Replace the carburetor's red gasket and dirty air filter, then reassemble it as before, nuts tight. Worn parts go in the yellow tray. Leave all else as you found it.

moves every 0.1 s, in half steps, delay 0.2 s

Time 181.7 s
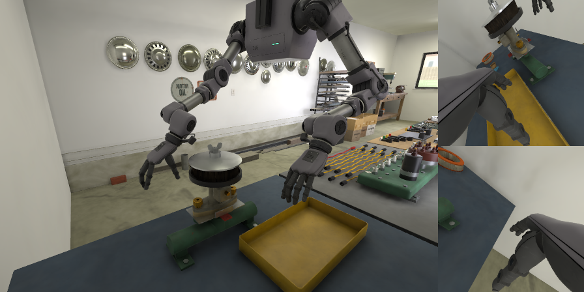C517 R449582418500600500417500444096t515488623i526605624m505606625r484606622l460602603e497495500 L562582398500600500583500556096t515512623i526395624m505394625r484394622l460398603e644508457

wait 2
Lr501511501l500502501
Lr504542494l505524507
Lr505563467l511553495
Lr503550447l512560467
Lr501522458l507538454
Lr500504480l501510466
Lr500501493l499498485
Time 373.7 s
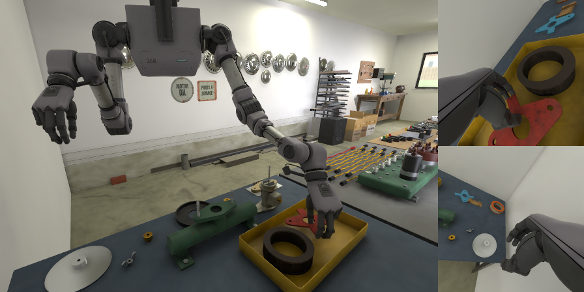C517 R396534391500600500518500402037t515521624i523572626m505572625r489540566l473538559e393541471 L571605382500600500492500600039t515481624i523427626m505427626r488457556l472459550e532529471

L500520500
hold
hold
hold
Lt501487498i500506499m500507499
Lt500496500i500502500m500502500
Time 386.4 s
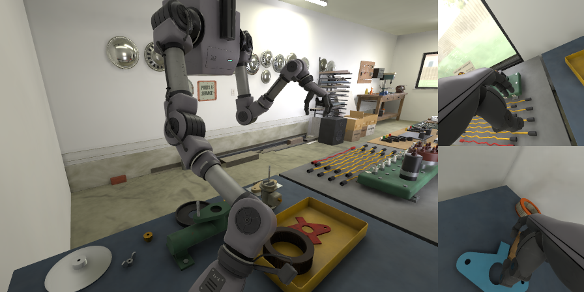C517 R498607311500600500426500433030t516516608i524577609m505543574r489540566l473538560e476531394 L609534487500600500416500555056t515489624i524418626m505418626r489460566l473462559e536541520

R501512502
R501512502498500501500
R500512500
R500512500
R500512500
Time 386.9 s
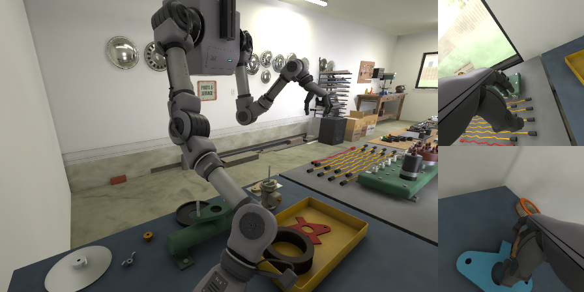C517 R498610311497600497426496433030t516516608i524577609m505543574r489540566l473538560e480530394 L609534487500600500416500555056t515489624i524418626m505418626r489460566l473462559e536541520

R500512500
R500510500
R499508498
R497508499
R500506500
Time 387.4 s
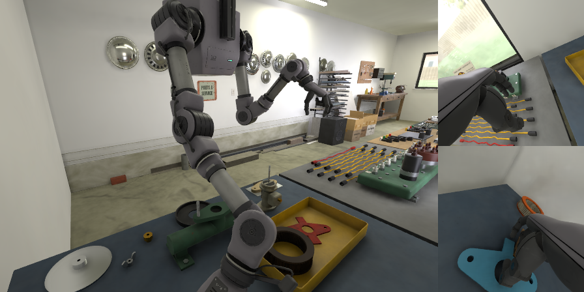C517 R498613311497600497426496433030t516516608i524577609m505543574r489540566l473538560e482529393 L609534487500600500416500555056t515489624i524418626m505418626r489460566l473462559e536541520

R500506500
R500508500
R500506500
hold
R500502500
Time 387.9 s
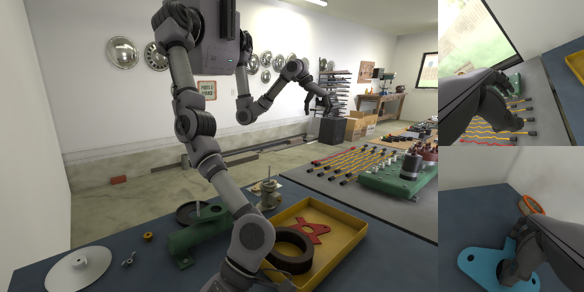C517 R498615310497600497426495433030t516516608i524577609m505543574r489540566l473538560e484528392 L609534487500600500416500555056t515489624i524418626m505418626r489460566l473462559e536541520

hold
hold
Rt500502500i500498500
Rt500505500i500495500
hold
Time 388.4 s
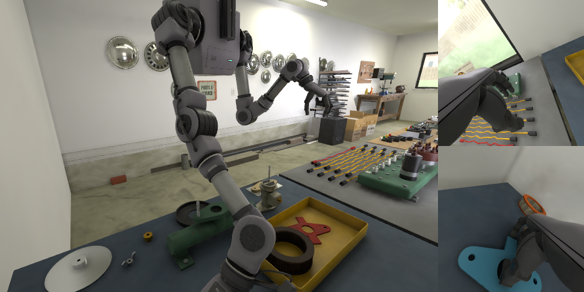C517 R498616310497600497426496433030t516516608i524577609m505543574r489540566l473538560e485528392 L609534487500600500416500555056t515489624i524418626m505418626r489460566l473462559e536541520

Ri500498500
Ri500498499m500500499r500500499l500500499
R500502500t500504499i500496498m500500497r500500497l500500497
hold
R500504500t501505499i500496499m500500497r500500497l500500497
Rm500500497r500500497l500500498
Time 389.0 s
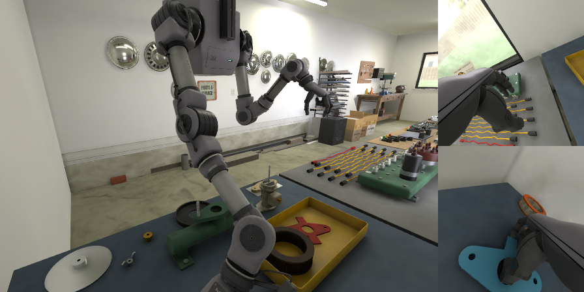C517 R498616310497600497426496433025t515519608i523574609m505544572r489540564l473538558e485528392 L609534487500600500416500555056t515489624i524418626m505418626r489460566l473462559e536541520

Rm500500497l500500498
R498500501t501504500m500500497r500500497l500500498
hold
Rm500500497r500501497l500501498
hold
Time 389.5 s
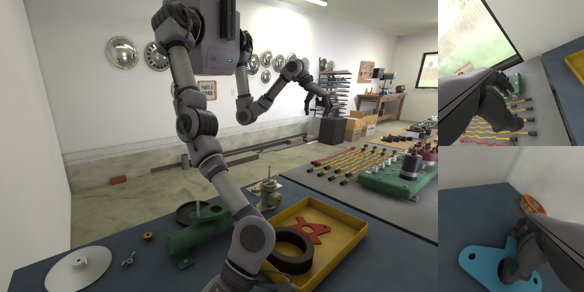C517 R498616310497600497426496433025t515519608i523574609m505544568r489540560l473538554e485528392 L609534487500600500416500555056t515489624i524418626m505418626r489460566l473462559e536541520

hold
R500492500m500501499r500501499l500501499
R500486500
R497482499
R500480500500498500500
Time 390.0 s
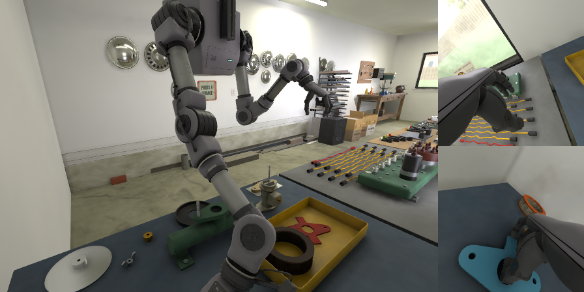C517 R498615310497600497426496433025t515519608i523574609m505544565r488542557l473539552e484528392 L609534487500600500416500555056t515489624i524418626m505418626r489460566l473462559e536541520

R504476509500488500500
R510474522500480500500
R510476534501472502500
R515474541502466499500
R517470548502464499500
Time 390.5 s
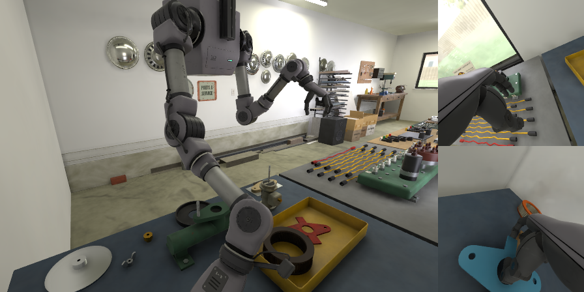C517 R499609314497600497433495426025t515519608i523574609m505545565r488542557l472539552e476533397 L609534487500600500416500555056t515489624i524418626m505418626r489460566l473462559e536541520

R517468556502466499500
R521466561502464499500
R519466562502464499500
R517464563503464501500
R518464564503464501500
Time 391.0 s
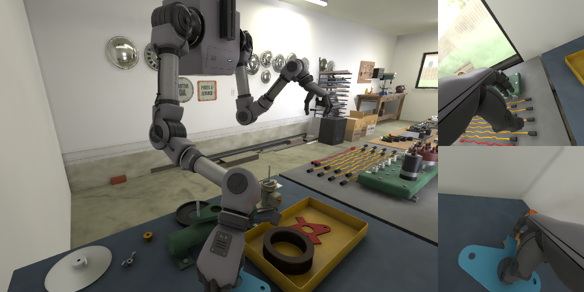C517 R504600328498600497461496408025t515519608i523574609m505545565r488542557l472539552e460538410 L609534487500600500416500555056t515489624i524418626m505418626r489460566l473462559e536541520

R518462567502464499500
R514464565502466499500
R512464566502464499500
R510464563502464499500
R507466558503464501500
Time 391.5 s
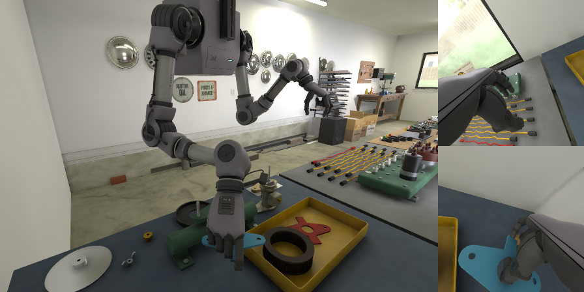C517 R508590345499600497493497400025t515519608i523574609m505545565r488542557l472539552e449540424 L609534487500600500416500555056t515489624i524418626m505418626r489460566l473462559e536541520

R505466554503464501500
R503470548503466498500
R502470547503466498500
R500472543502466499500
R499476539503472501500
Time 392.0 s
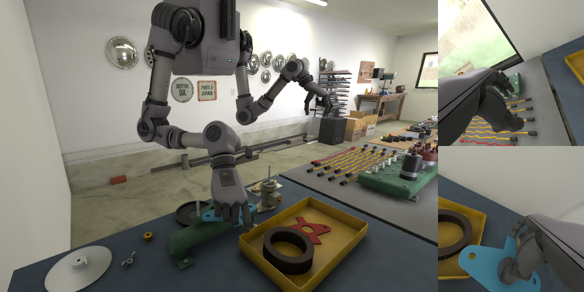C517 R509581360500600499525499403025t515519608i523574609m505545565r488542557l472539552e441539436 L609534487500600500416500555056t515489624i524418626m505418626r489460566l473462559e536541520

R497482528503482501500
R498486518502492499500
R499492510500496500500
hold
hold
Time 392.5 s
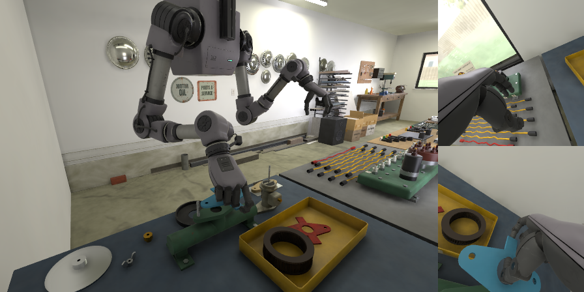C517 R509576368500600500542500409025t515519608i523574609m505545565r488542557l472539552e435536441 L609534487500600500416500555056t515489624i524418626m505418626r489460566l473462559e536541520

hold
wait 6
R501500502
hold
hold
hold
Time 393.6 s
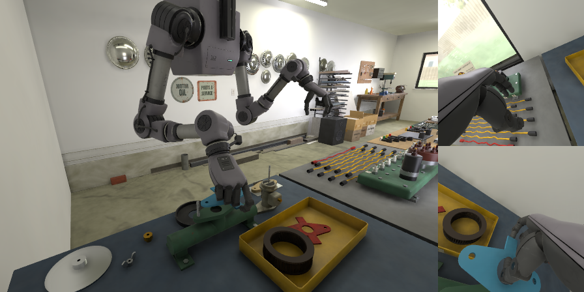C517 R509576368499600499543500410025t515519608i523574609m505545565r488542557l472539552e436537442 L609534487500600500416500555056t515489624i524418626m505418626r489460566l473462559e536541520

R492502513
R481506526503500501500
R473508539
R471508540503498501500
R477510534
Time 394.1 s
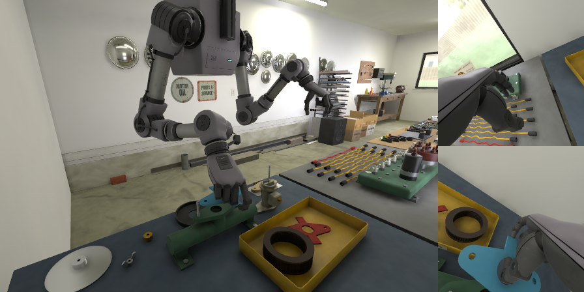C517 R507576371499600500543500410025t515519608i523574609m505545565r488542557l472539552e434536445 L609534487500600500416500555056t515489624i524418626m505418626r489460566l473462559e536541520

R484512523
R492514510
R497516502
R500516500
R500512500
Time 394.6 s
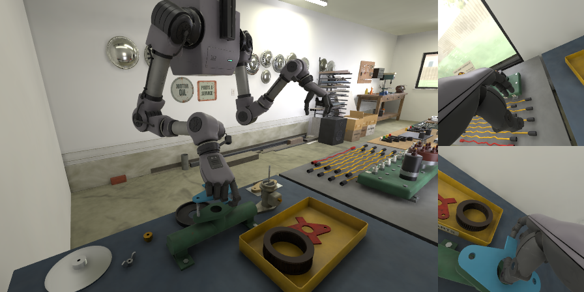C517 R502579379499600501544502410025t515519608i523574609m505545565r488542557l472539552e430532453 L609534487500600500416500555056t515489624i524418626m505418626r489460566l473462559e536541520

R500508500
hold
hold
hold
hold
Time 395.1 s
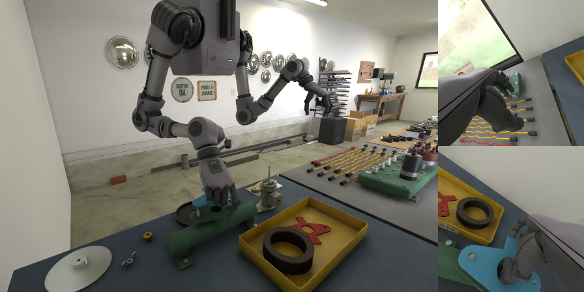C517 R502582378499600501544502410025t515519608i523574609m505545565r488542557l472539552e430532453 L609534487500600500416500555056t515489624i524418626m505418626r489460566l473462559e536541520

R500508500
R500518500
R500524500
R500524500
R500524500
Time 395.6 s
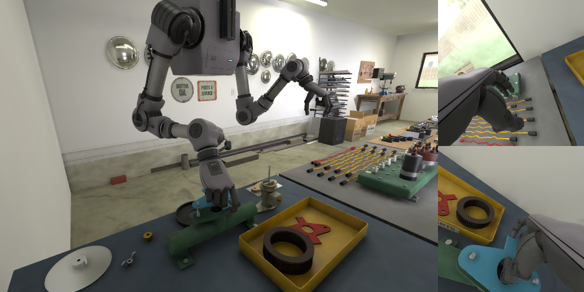C517 R502584378499600501544502410025t515519608i523574609m505545565r488542557l472539552e430532453 L609534487500600500416500555056t515489624i524418626m505418626r489460566l473462559e536541520

R500524500
R500522500
R500520500
R500512500
hold
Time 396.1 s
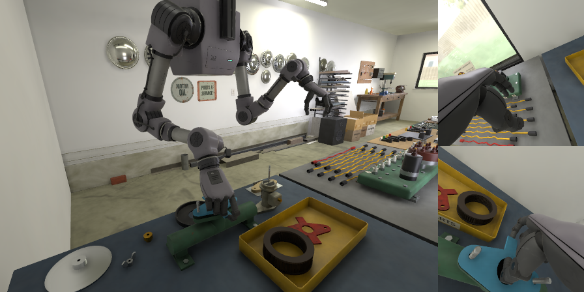C517 R502590379499600501544502410025t515519608i523574609m505545565r488542557l472539552e431533453 L609534487500600500416500555056t515489624i524418626m505418626r489460566l473462559e536541520

hold
R500500500
hold
hold
hold
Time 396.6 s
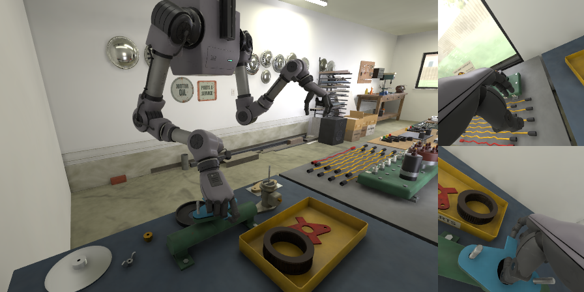C517 R502591379499600502544502410025t515519607i523574609m505545565r488542557l472539552e431533453 L609534487500600500416500555056t515489624i524418626m505418626r489460566l473462559e536541520

R500500500
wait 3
Rt501503500i500497500
Rt500501500i500499500
Rt500499500i500501500
hold
Rt500499500
Rt500499500i500501500
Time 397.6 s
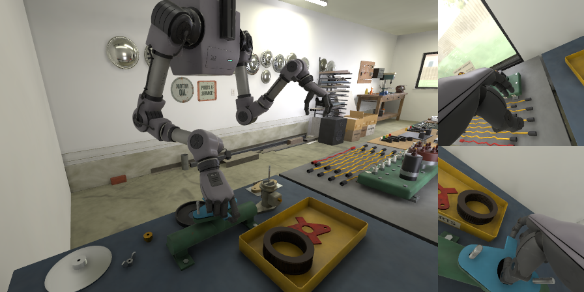C517 R502591378499600501544502410026t516519608i523575610m505545565r488542557l472539552e431533453 L609534487500600500416500555056t515489624i524418626m505418626r489460566l473462559e536541520

Rt500497500i500502500
Rt500498500
Rm500499503r500499503l500499502
Rm500499505r500499505l500499504
R500496500m500499507r500499505l500499505
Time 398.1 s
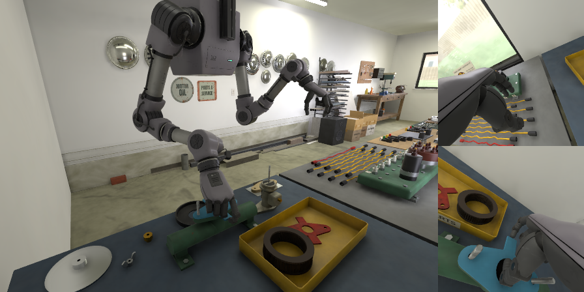C517 R502591379499600501544502410030t515516608i524577610m505545565r488542557l472539552e431533453 L609534487500600500416500555056t515489624i524418626m505418626r489460566l473462559e536541520

R500486500m500500506r500499505l500499505
R502472499r500499504
R504458499501498502500m500500502
R512446500500494500500l500500501
R529434497500486500500r500500501
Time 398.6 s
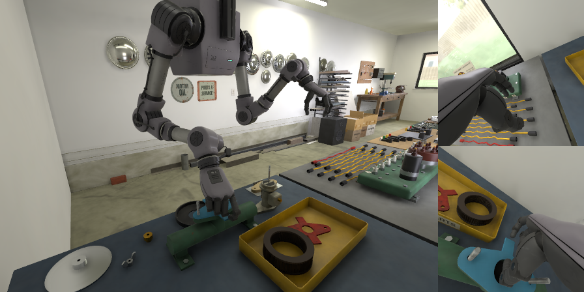C517 R502588378499600501544502410030t515516608i524577610m505543573r489540564l473538558e431533453 L609534487500600500416500555056t515489624i524418626m505418626r489460566l473462559e536541520

R546424494500480500500
R558416490500478500500
R558414490500478500500
R561414491500478500500
R561414491502478499500
